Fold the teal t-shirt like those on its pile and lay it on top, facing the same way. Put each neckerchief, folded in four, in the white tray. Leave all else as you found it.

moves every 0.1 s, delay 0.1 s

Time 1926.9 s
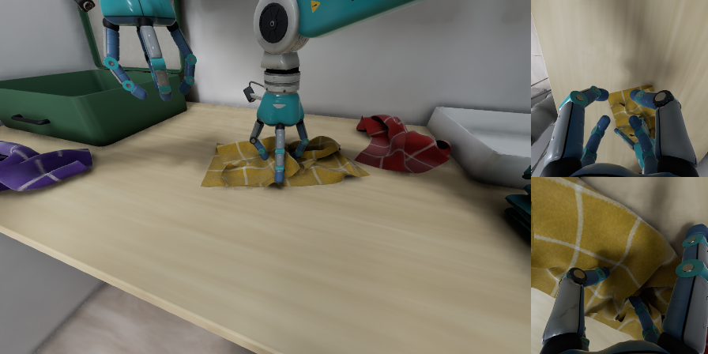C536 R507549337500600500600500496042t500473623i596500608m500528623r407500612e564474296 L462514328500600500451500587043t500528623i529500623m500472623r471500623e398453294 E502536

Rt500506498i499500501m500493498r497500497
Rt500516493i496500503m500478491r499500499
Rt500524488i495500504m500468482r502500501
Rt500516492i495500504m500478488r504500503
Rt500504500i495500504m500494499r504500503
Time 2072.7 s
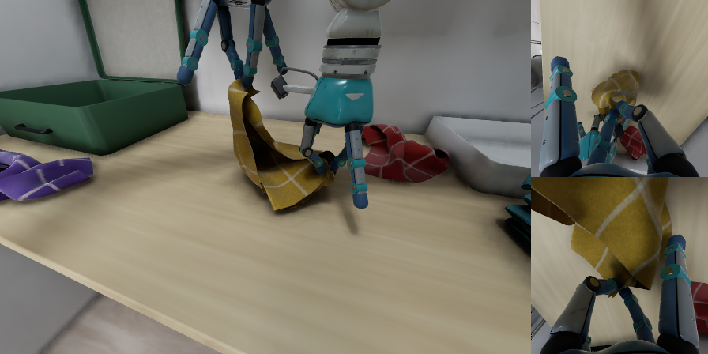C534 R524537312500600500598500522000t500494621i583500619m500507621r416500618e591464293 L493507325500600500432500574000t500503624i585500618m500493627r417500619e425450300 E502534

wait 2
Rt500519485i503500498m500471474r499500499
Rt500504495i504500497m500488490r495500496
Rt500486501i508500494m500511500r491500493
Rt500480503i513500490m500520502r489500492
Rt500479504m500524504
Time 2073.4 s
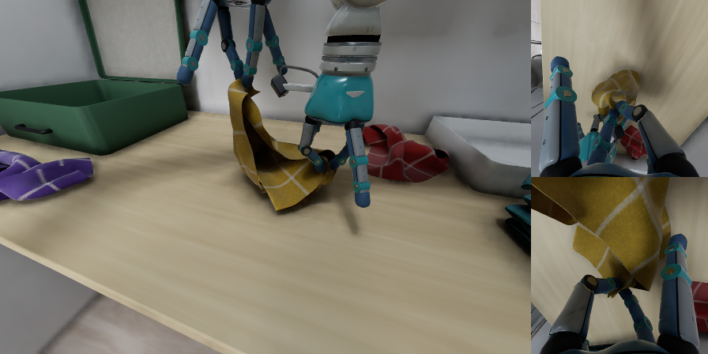C534 R524537313500600500598500522002t500491620i584500618m500507619r412500615e591464293 L493507325500600500432500574000t500503624i585500618m500493627r417500619e425450300 E502534

Rt500490502m500515503
Ri503500497m500506501
Rt500501500i501500499m500501500r498500498
R501498499i501500499
hold
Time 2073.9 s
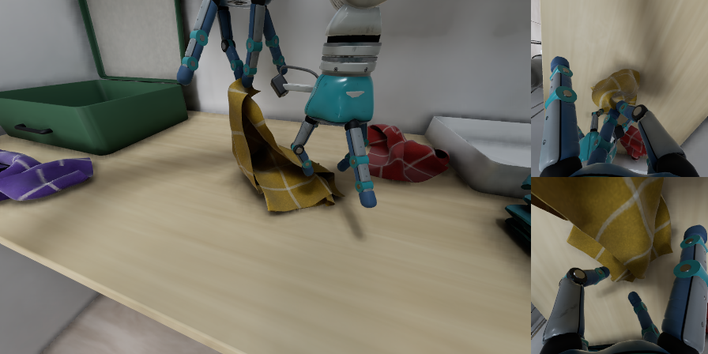C534 R524537313500600500598500522041t500473623i595500609m500527623r405500610e591464293 L493507325500600500432500574000t500503624i585500618m500493627r417500619e426450300 E502534

hold
R501499499
hold
R501499499
hold
R501498499
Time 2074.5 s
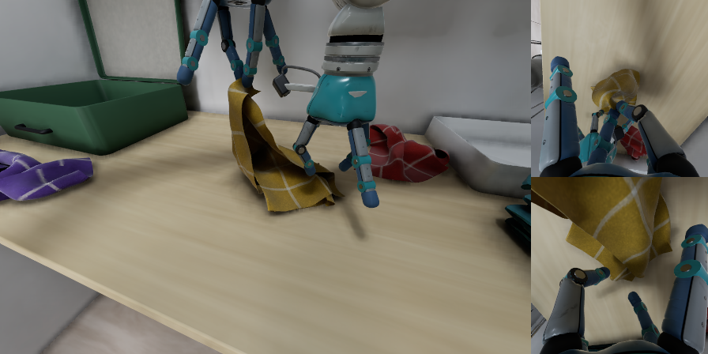C534 R525537313500600500598500522040t500473623i596500609m500527623r405500610e592464293 L493507325500600500432500574000t500503624i585500618m500493627r417500619e425450300 E502534

hold
R501499499
hold
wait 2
R506495499500503500500t500498500m500502500 L499494500502501499500
R512490498500506500500 L498488500504502499500
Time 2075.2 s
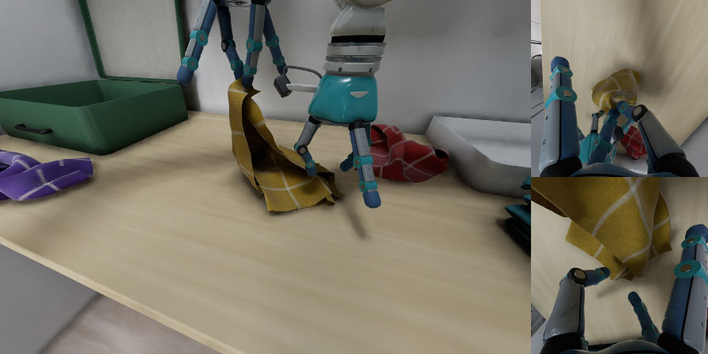C534 R525537312500600500598500521041t500473623i596500609m500527623r405500610e592464292 L493507325500600500433500574000t500503624i585500618m500493627r417500619e426450300 E502534

R519486497500510500500 L498481500505504499500
R524483497500512500500 L497476500507505498500
R527481498500514500500 L496472501508506497500
R527481498500516500500 L495469501509506497500
R526482499500516500500 L495467502510506497500
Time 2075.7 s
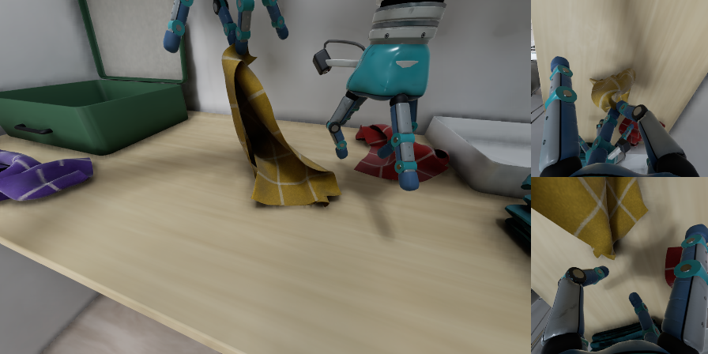C534 R538529312500600500600500499044t500471623i596500609m500529623r405500610e603459288 L492495327505599512439493579000t500503624i585500618m500493627r417500619e421444298 E502534

R524483500500516500500 L495467502509507498500
R522484502499516501500 L494466502509507498500
R520486503499515503500 L493465503510506498500
R518487503499514504500 L494464503510506499500
R518487503499514504500 L494464503509507500500
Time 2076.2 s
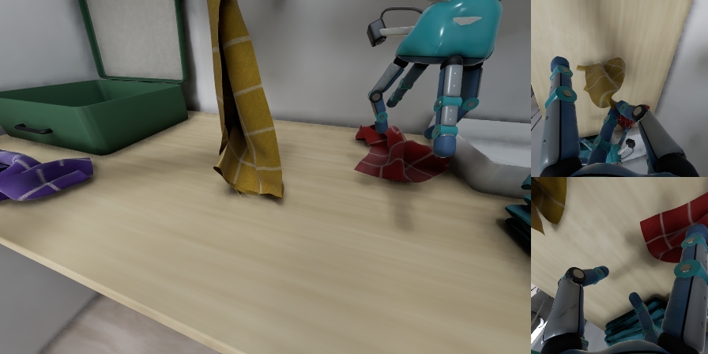C534 R550521313497600500595503470044t500471623i596500609m500529623r405500610e614454281 L489477329511595530448480583000t500503624i585500618m500493627r417500619e414436293 E502534

R517488504499514504500 L494463504509507499500
R516489505499514505500 L493463504510506499500
R514489506499513505500 L493462504510506499500
R514490506499513504500e511496489 L493461504510506500500
R511492506499513504500e508495491 L493464504509506500500
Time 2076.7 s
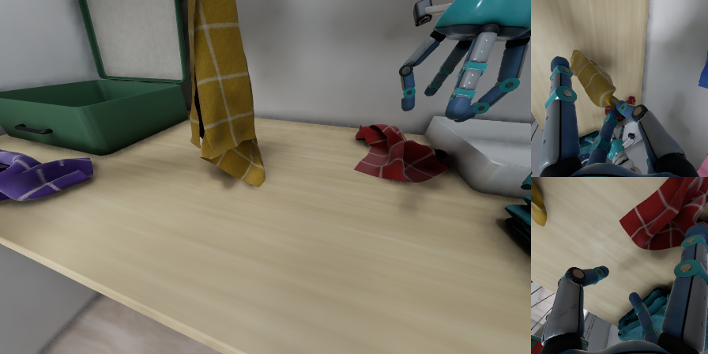C534 R558515316488599499584510446044t500471623i596500609m500529623r405500610e622453274 L485457332517588544458466584000t500503624i585500618m500493627r417500619e409429289 E502534

R508494506500511504500 L493468504508505499500
R505495504500508503500 L495475504506504499500
R504496503500506502500 L496481502504503500500
R502498502 L498489500
R500499500500501500500 L499495499501500500500
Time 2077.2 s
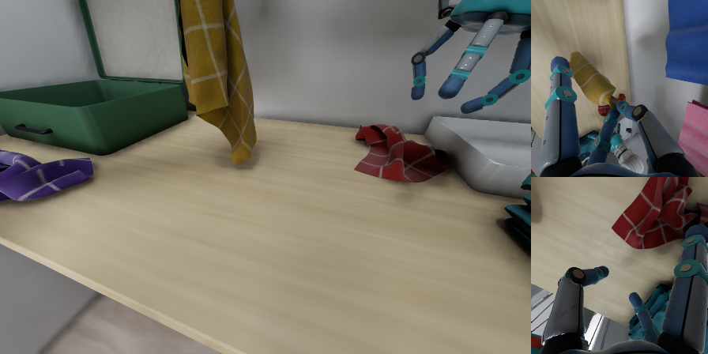C534 R562513319483598501573514433044t500471623i596500609m500529623r405500610e625451270 L483443335522582553465456583000t500503624i585500618m500493627r417500619e406424285 E502534

L500499499
R500498499
hold
hold
E500499
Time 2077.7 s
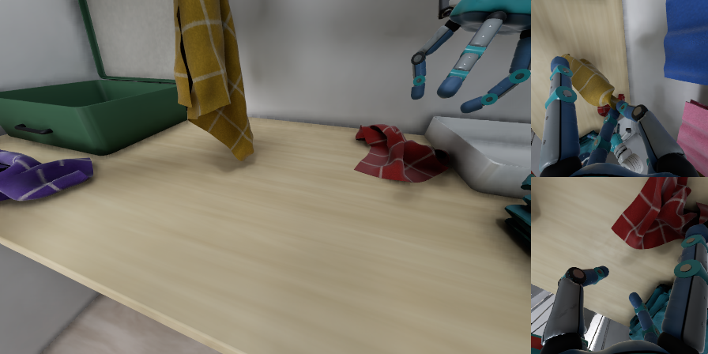C534 R562513319483598501572513432044t500471623i596500609m500529623r405500610e625451270 L483443335522582553465456583000t500503624i585500618m500493627r417500619e406424285 E502534

E501484
R500499499 E503456
E506426
E507410
E506417
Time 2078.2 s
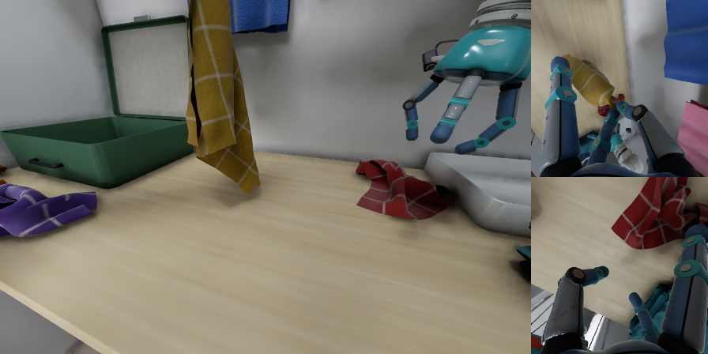C522 R563518317483599501572513431044t500471623i596500609m500529623r405500610e626456267 L484448334522582553466456583000t500503624i585500618m500493627r417500619e407429285 E503522

L500498499 E504444
hold
hold
hold
hold
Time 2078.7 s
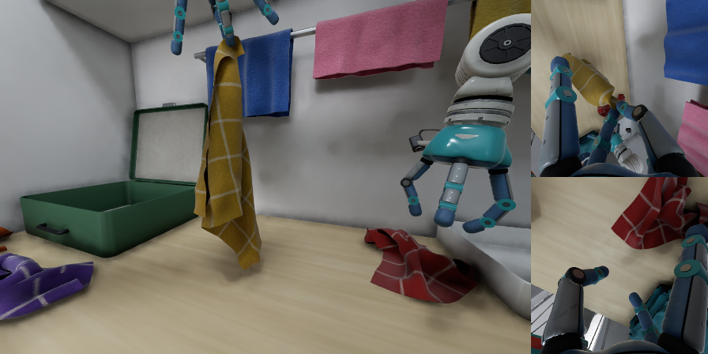C508 R565524316483599502570513430044t500471623i596500609m500529623r405500610e626462265 L486454334523582552467456584000t500503624i585500618m500493627r417500619e408435286 E504508

hold
hold
hold
hold
hold
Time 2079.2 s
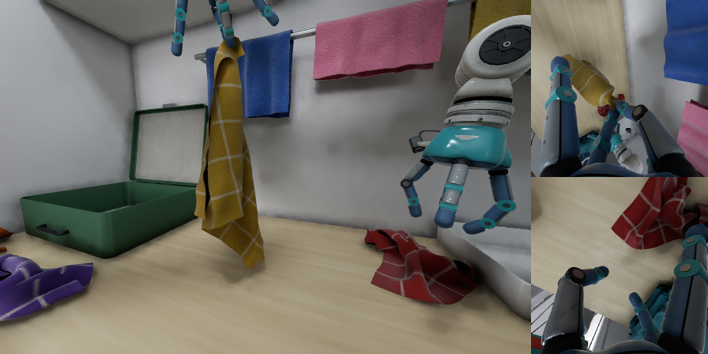C508 R565524316483599502570513430044t500471623i596500609m500529623r405500610e626462265 L486454334523582552467456584000t500503624i585500618m500493627r417500619e408435286 E504508

hold
hold
hold
hold
hold
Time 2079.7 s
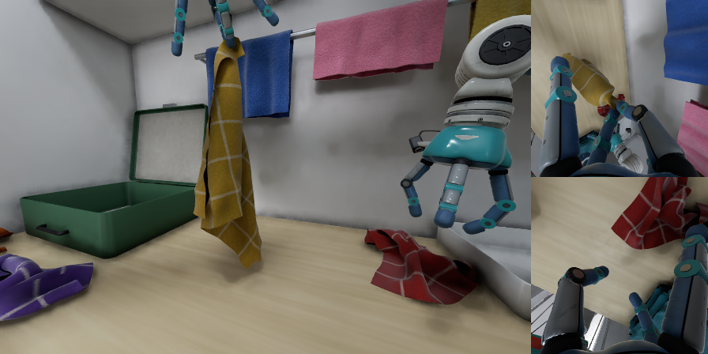C508 R565524316483599502570513430044t500471623i596500609m500529623r405500610e626462265 L486454334523582552467456584000t500503624i585500618m500493627r417500619e408435286 E504508

hold
hold
hold
hold
hold
hold
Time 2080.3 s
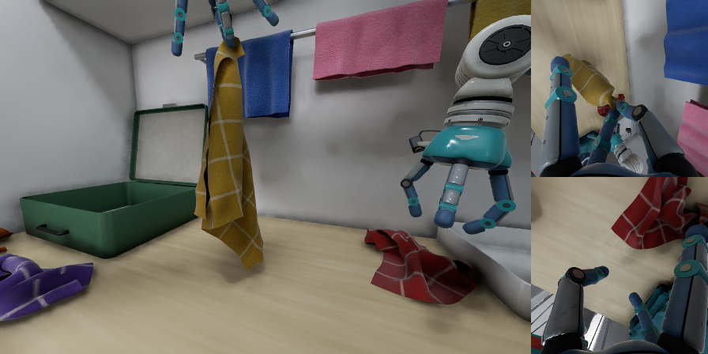C508 R565524316483599502570513430044t500471623i596500609m500529623r405500610e626462265 L486454334523582552467456584000t500503624i585500618m500493627r417500619e408435286 E504508

hold
hold
hold
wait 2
R498498500500499502500
R495498502501498505500
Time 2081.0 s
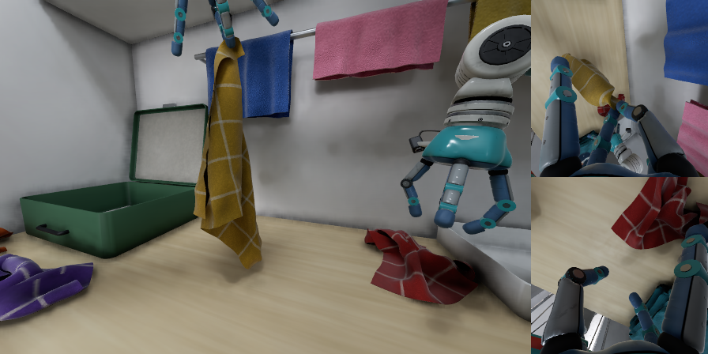C508 R565524316483599502570513430044t500471623i596500609m500529623r405500610e626462265 L486454334523582552467456584000t500503624i585500618m500493627r417500619e408435286 E504508

R491498504502497509500
R488498505503495511500
R485498506504494512500
R483498506504494514500
R481499507503494515500
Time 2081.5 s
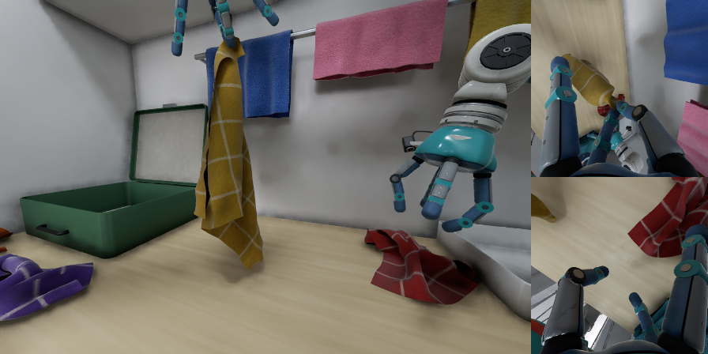C508 R559523318467594504572528437044t500471623i596500609m500529623r405500610e628466265 L486454334523582552467456584000t500503624i585500618m500493627r417500619e408435286 E504508

R480499508503494514500
R478499508504495514500
R478499507505495515500
R477501507506495515500
R476501507506496514500
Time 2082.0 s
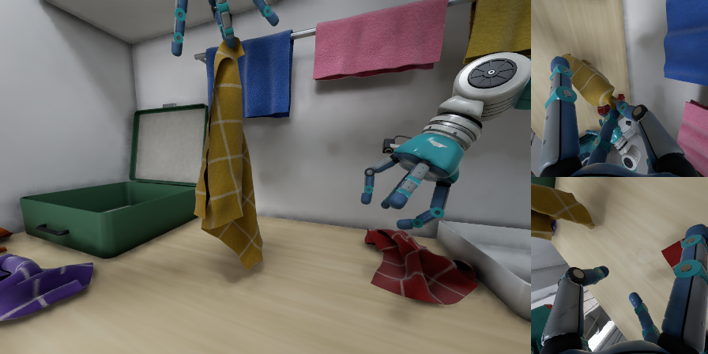C508 R547523323442581505567552447044t500471623i596500609m500529623r405500610e627474267 L486454334523582552467456584000t500503624i585500618m500493627r417500619e408435286 E504508

R473501507505496514500
R472502507505496515500
R474503506505497514500
R477502505505497512500
R481501503503497509500
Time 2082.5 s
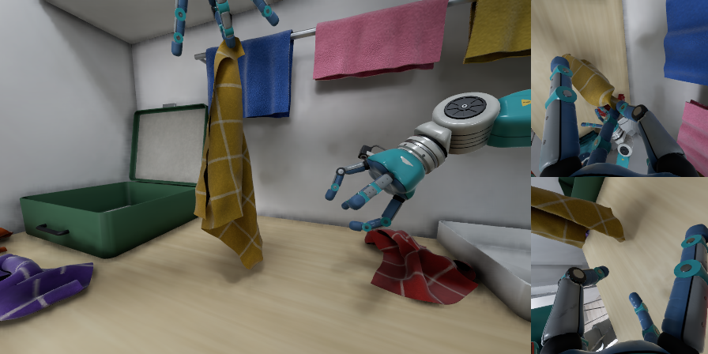C508 R532524327422562507554573458044t500471623i596500609m500529623r405500610e623487270 L486454334523582552467456584000t500503624i585500618m500493627r417500619e408435286 E504508

R486500502502498506500
R492499501502500504500
hold
R500499499500500500500
hold
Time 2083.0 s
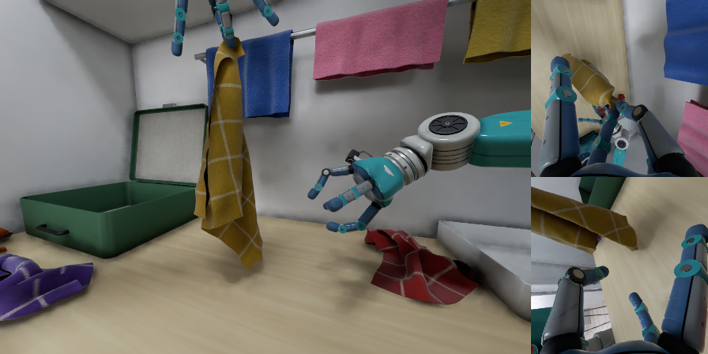C508 R525525329415553507547580462044t500471623i596500609m500529623r405500610e620493272 L486454334523582552467456584000t500503624i585500618m500493627r417500619e408435286 E504508

hold
hold
hold
hold
R500498499
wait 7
Rt500494502i497500503m500506502r501500501
Rt500480504i490500508m500520504r508500506
Rt500466502i482500512m500534502r517500511
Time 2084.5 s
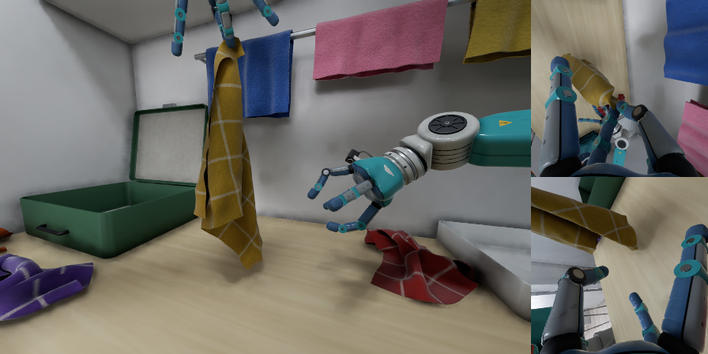C508 R526525329416553507547580462047t500470624i596500609m500530624r406500610e620493272 L486454334523582552467456584000t500503624i585500618m500493627r417500619e408435286 E504508

Rt500467498i480500512m500536498r519500511
Rt500475496i485500508m500526496r514500508
hold
Rt500494498r504500501
hold
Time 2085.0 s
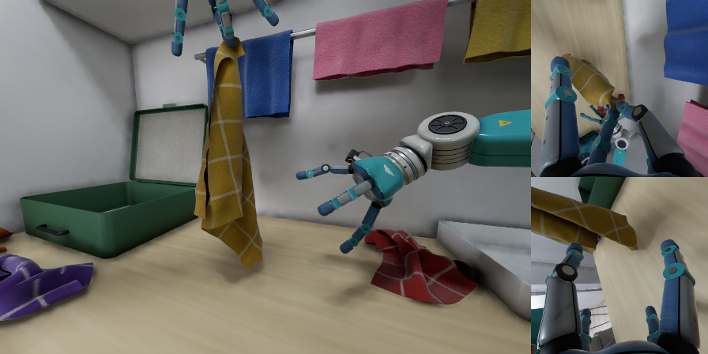C508 R526525329416553507547580462126t500428624i574500623m500571624r425500623e620493272 L486454334523582552467456584000t500503624i585500618m500493627r417500619e408435286 E504508

Rt500504500i495500500m500497500r505500500
R498498498502500500500t500512500i488500500m500488500r511500500
R497498498503500499500t500512500r512500500
R496497498505499499500t500510499i490500499m500490499r511500499
R494496497506499499500t500506499i490500499m500490499r510500499
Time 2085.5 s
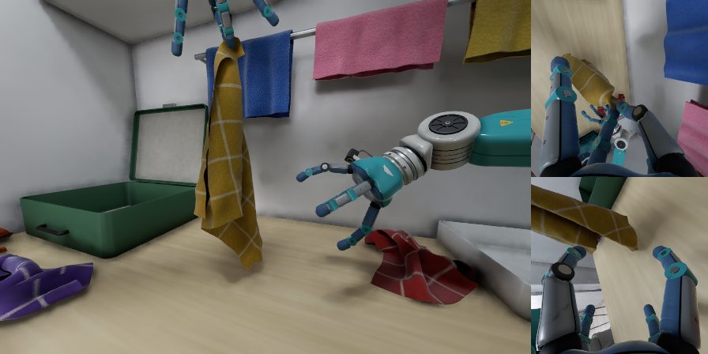C508 R525525328416553508547580464111t500437624i563500624m500562624r438500624e620493272 L486454334523582552467456584000t500503624i585500618m500493627r417500619e408435286 E504508

R493496497507500499500t500505500i489500500m500490500r511500500e501492501
R493496497508500498500t500505500i488500500m500488500r512500500e501491501
R493496497509500498500t500506500i488500500m500488500r512500500
R493497497509500499500t500507500i488500500m500489500r512500500
R493496497509500499500t500508500i488500500m500488500r512500500
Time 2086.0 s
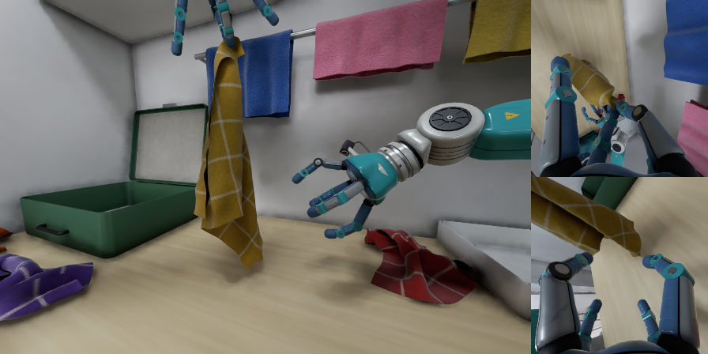C508 R521523328417554515550583476087t500447623i547500623m500547623r454500623e621489272 L486453334523582552467456584000t500503624i585500618m500493627r417500619e408435286 E504508

R493496497508500498500t500509500i488500500m500488500r512500500
R492496497508499498500t500509500i489500500m500488500r510500500
R492496497509499498500t500512500i495500500m500494500r505500500
R492496496509500498500t500512500i495500500m500495500r504500500
R493496496508500499500t500506500i498500500r502500500
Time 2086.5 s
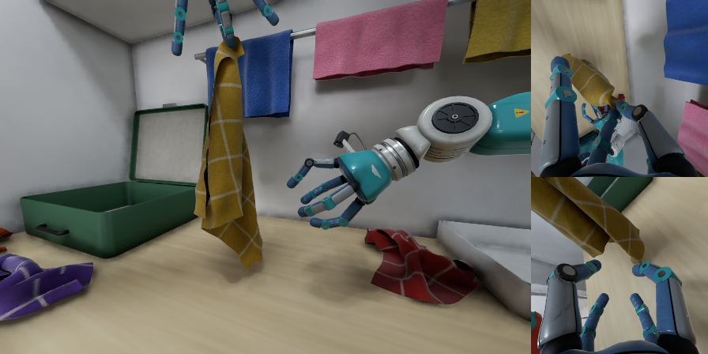C508 R517522327419554523553584490057t500461623i531500623m500531623r469500623e620486273 L486453334523582552467456584000t500503624i585500618m500493627r417500619e408435286 E504508

R493496497508500499500t500506498i486500496m500487496r513500496
R493496497508500498500t500503500i499500500m500499500r501500500
R492496497508500498500t500507499i492500498m500492498r508500498
R492496497509499499500t500513496i486500494m500486494r514500494e497492503
R493496496509499499500t500500501i504500501m500505501r496500501e498495502
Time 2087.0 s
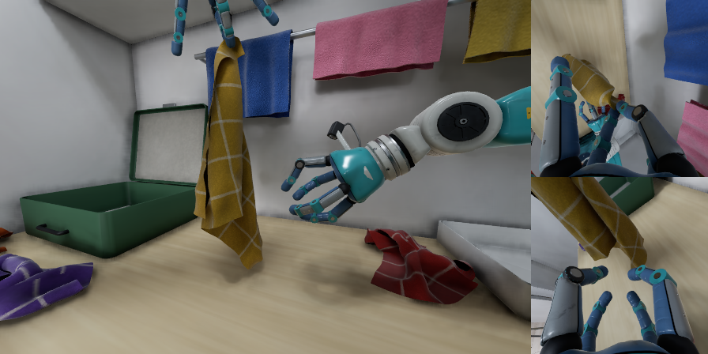C508 R513521325420552531555583503040t500471623i524500622m500524622r476500622e619482275 L486453334523582552467456584000t500503624i585500618m500493627r417500619e408435286 E504508

R493496496508500498500r491500503
R492497497508500498500i512500504
R492497497508500498500
R493496497509499498500
R493496497509499499500
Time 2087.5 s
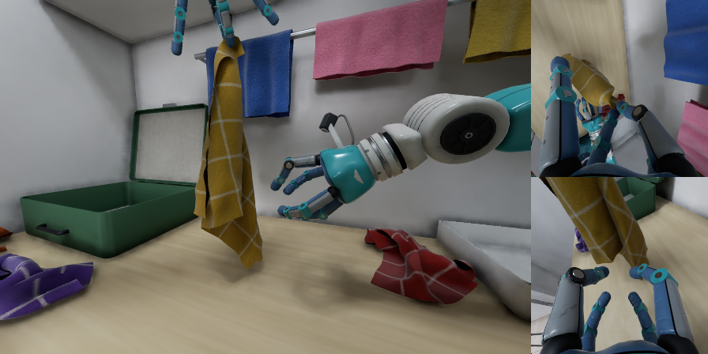C508 R509519324422549538558580517043t500472623i528500623m500528623r472500623e617483276 L486453334523582552467456584000t500503624i585500618m500493627r417500619e408435286 E504508

R493496497508500499500
R493496497508500499500
R492496497509500498500
R492497497509500498500
R493496497508499499500e494507502
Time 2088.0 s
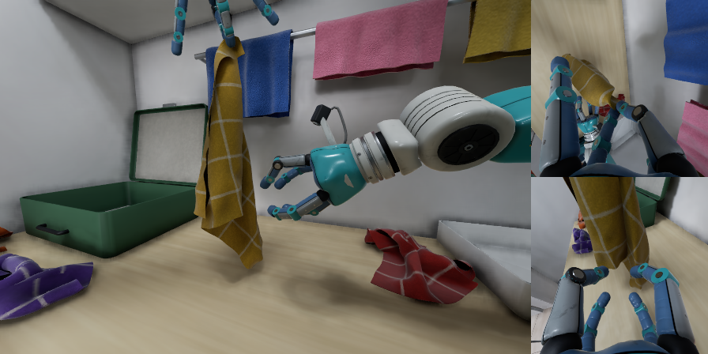C508 R505518323423544545560574530044t500471624i529500623m500529623r472500623e615490276 L486453334523582552467456584000t500503624i585500618m500493627r417500619e408435286 E504508

R493497496508499499500e496507501
R493496497508500498500
R494497497507500498500
R495497498505500499500
R497497498504500500500
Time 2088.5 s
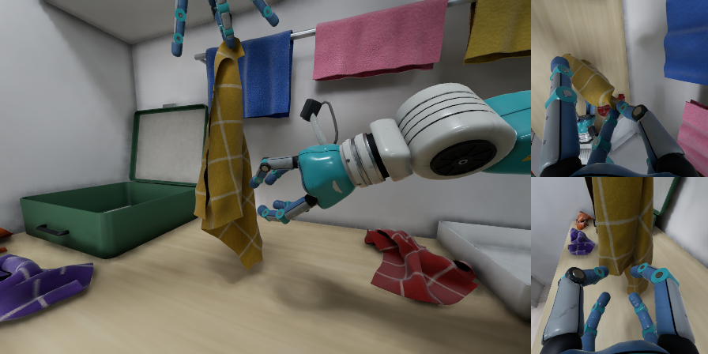C508 R501517322423539551562567541044t500471624i529500623m500529623r472500623e613495277 L486454334523582552467456584000t500503624i585500618m500493627r417500619e408435286 E504508

hold
R499499499
hold
hold
hold
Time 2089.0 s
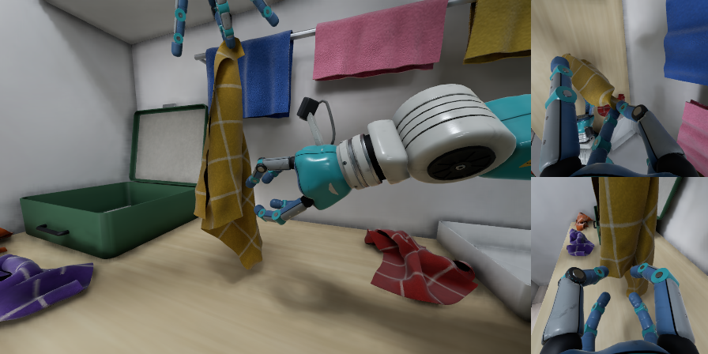C508 R500516322423537552562566543044t500471624i529500623m500529623r472500623e612497278 L486454334523582552467456584000t500503624i585500618m500493627r417500619e408435286 E504508

hold
R499500500t500492500i508500500m500508500r492500500
R497501501t500489500i511500500m500511500r489500500
R495502502r490500500
R493503504
R492504505
R491505505
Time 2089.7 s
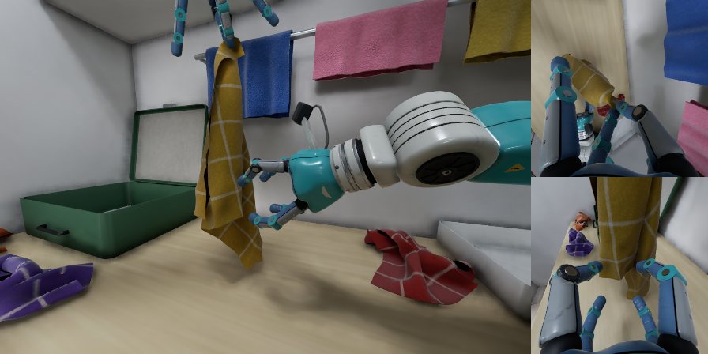C508 R498518324423538552562566543065t500461624i539500623m500539623r461500623e610498279 L486454334523582552467456584000t500503624i585500618m500493627r417500619e408435286 E504508

R490505505
R490504505
R491504505
R491504506
R490504506
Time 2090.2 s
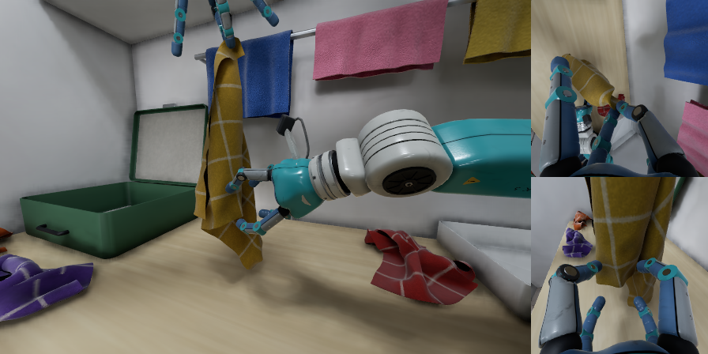C508 R493521327423538552562566543066t500460624i539500623m500540623r461500623e604501281 L486454334523582552467456584000t500503624i585500618m500493627r417500619e408435286 E504508

R491503506
R491503505
R491503505
R491503505
R492502505e491499504
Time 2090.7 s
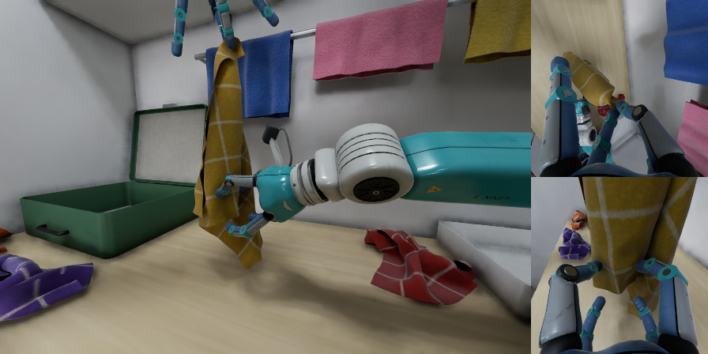C508 R488524331423538552562566543066t500460624i539500623m500540623r461500623e599503283 L486454334523582552467456584000t500503624i585500618m500493627r417500619e408435286 E504508

R493501503
R496500502
hold
R499499499
hold
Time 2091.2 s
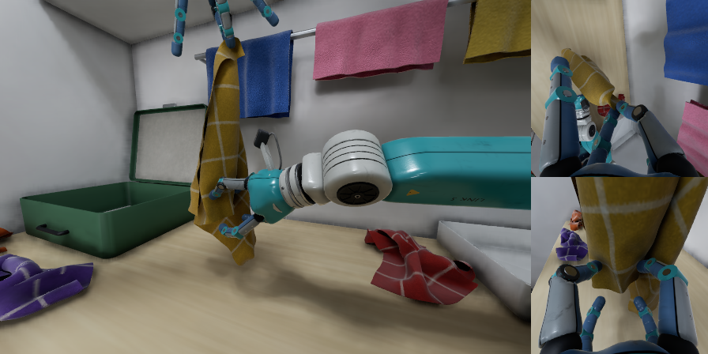C508 R485525333423537552562566543066t500460624i539500623m500540623r461500623e596503284 L486454334523582552467456584000t500503624i585500618m500493627r417500619e408435286 E504508

hold
hold
hold
hold
hold
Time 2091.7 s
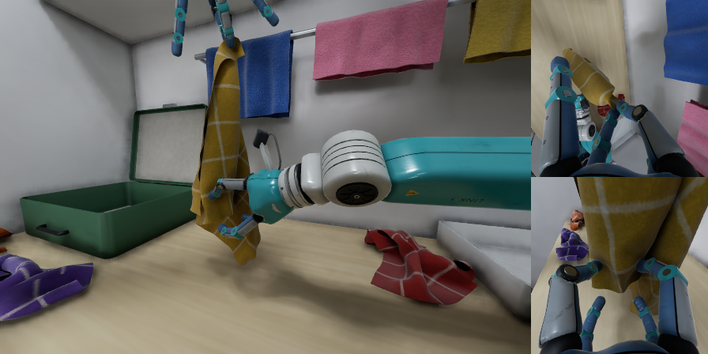C508 R485525333423537552562566543066t500460624i539500623m500540623r461500623e595503284 L486454334523582552467456584000t500503624i585500618m500493627r417500619e408435286 E504508

hold
hold
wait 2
R500498500t500506500i495500500m500495500r505500500
R499497500
R499497500t500506500i495500500m500495500r505500500
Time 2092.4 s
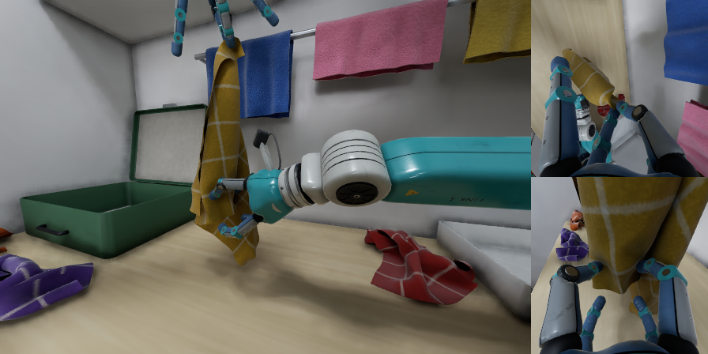C508 R485525333423537552562566543061t500463624i538500623m500538623r462500623e595503284 L486454334523582552467456584000t500503624i585500618m500493627r417500619e408435286 E504508

R499497500t500506500i495500500m500495500r506500500
Rt500506500i495500500m500495500r506500500
R499498500t500506500i494500500m500495500r506500500
R498497500t500506500i494500500m500495500r506500500
Rt500506500i494500500m500495500r506500500
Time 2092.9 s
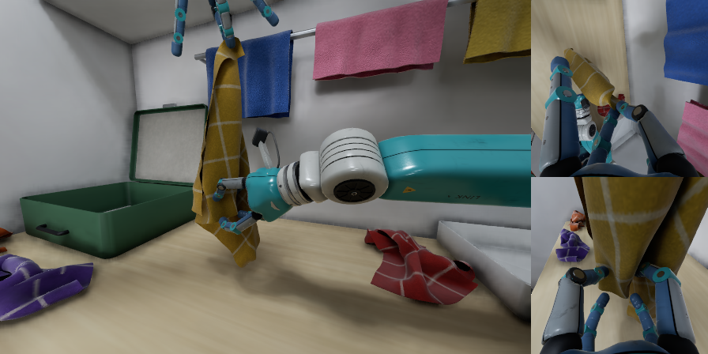C508 R484524333423538552562566543045t500472624i530500623m500531623r471500623e595502284 L486454334523582552467456584000t500503624i585500618m500493627r417500619e408435286 E504508

R499497500t500506500i494500500m500495500r506500500
R499497500t500506500i494500500m500495500r506500500
Rt500506500i494500500m500495500r506500500
R499498500t500506500i494500500m500495500r506500500
R499497500t500506500i494500500m500495500r506500500
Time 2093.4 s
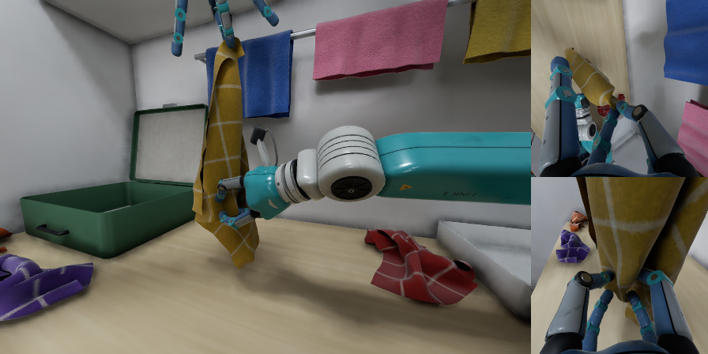C508 R484524333423538552562566543028t500482624i522500624m500524623r479500624e594502285 L486454334523582552467456584000t500503624i585500618m500493627r417500619e408435286 E504508

R499497500t500506500i494500500m500495500r506500500
R499497500t500506500i494500500m500495500r506500500
Rt500506500i494500500m500494500r506500500
R499498499t500506499i494500499m500494499r506500499
R498497500t500506499i494500499m500494499r507500499
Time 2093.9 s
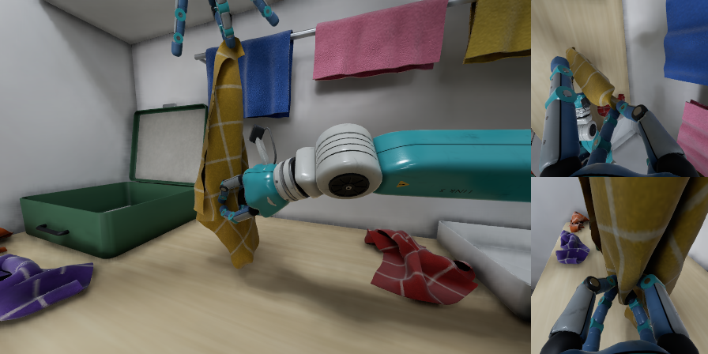C508 R483523334423537552562566543012t500491624i513500624m500516624r487500624e594501285 L486454334523582552467456584000t500503624i585500618m500493627r417500619e408435286 E504508

Rt500506500i494500500m500495500r506500500
R499498500t500506500i494500500m500496501r505500500
Rt500508499i493500499m500495500r507500499
Rt500503498i490500500m500494500r509500501
Ri489500500m500493499r509500500
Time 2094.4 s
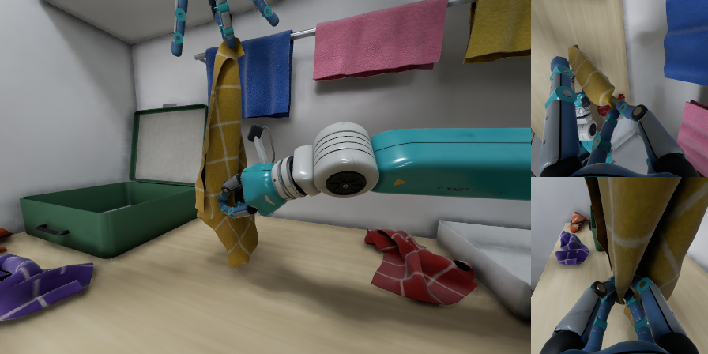C508 R483523334423537552562566543004t500493626i511500626m500511624r492500625e593501286 L486454334523582552467456584000t500503624i585500618m500493627r417500619e408435286 E504508

R500498499i494500496m500492498r509500498
Rm500489500
Rt500506497i491500495m500489499
Rt500517490i472500486m500477484r526500485
Rt500526481i458500472m500464467r540500469
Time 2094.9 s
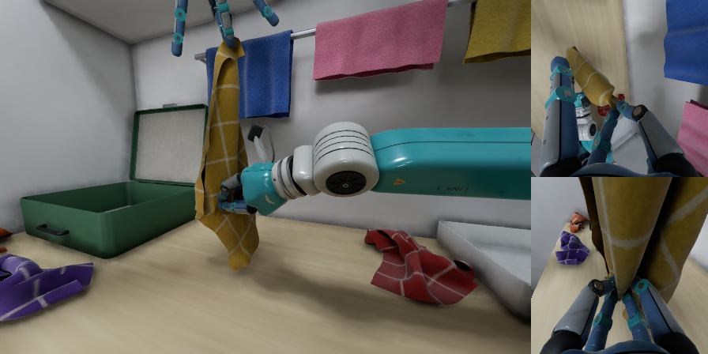C508 R483523334423538552562566543004t500493625i510500627m500510629r493500628e593501286 L486454334523582552467456584000t500503624i585500618m500493627r417500619e408435286 E504508

Rt500532474i451500457m500458454r548500455
Rm500460458
Rt500529476i452500456r547500456
hold
hold
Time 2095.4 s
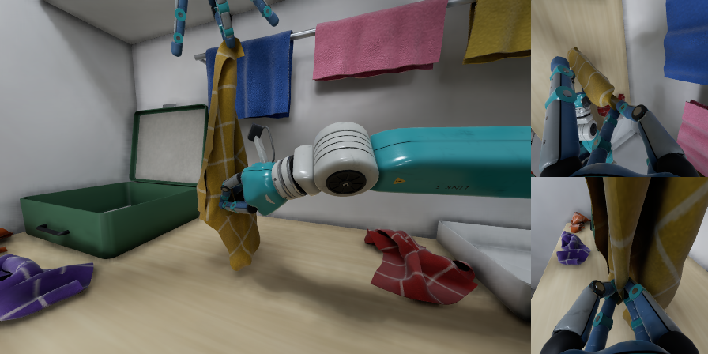C508 R483523334423538552562566543000t500497623i507500628m500509626r494500627e593500286 L486454334523582552467456584000t500503624i585500618m500493627r417500619e408435286 E504508

R503498497
R507497496
R512495495500500499500
R516494494
R518494493500500499500
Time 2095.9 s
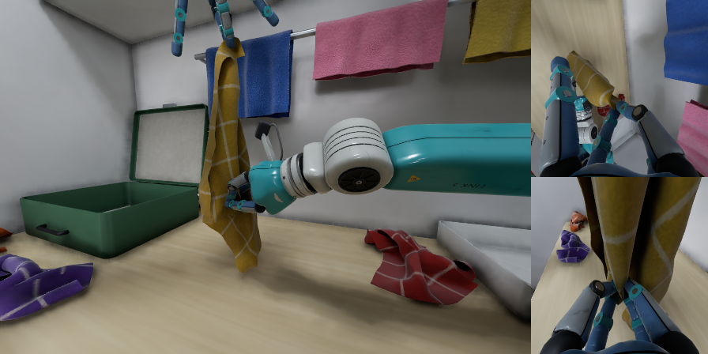C508 R487522333424538552562565543000t500497623i507500628m500509626r494500627e596500285 L486454334523582552467456584000t500503624i585500618m500493627r417500619e408435286 E504508

R520494493e519490494
R520493493499500499500
R520493493
R519494493
R517494493
